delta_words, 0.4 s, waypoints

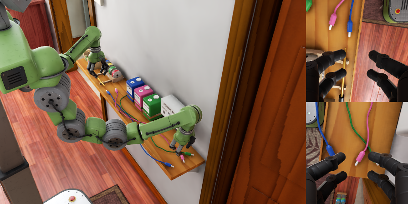R 135 1043 953, -7 97 23, 71 -11 69, 36, tips 18 -26 146, 18 26 146, -18 26 146, -18 -26 146. L -316 1016 1512, 1 100 -4, -79 -2 -62, 36, tips 18 26 147, 18 -26 147, -18 -26 147, -18 26 146. Base. Camera 1140, 0 63 78, 100 -1 0

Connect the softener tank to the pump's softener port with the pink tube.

R right 7 down 20 away 20 tipaway 3 cw 19 tipleft 3 open 1t500500500i500500499m500500499r500500499 L right 86 down 42 near 11 cw 23 tipright 1 open 1t500500500i500500500m500500500r500501501 B500500500
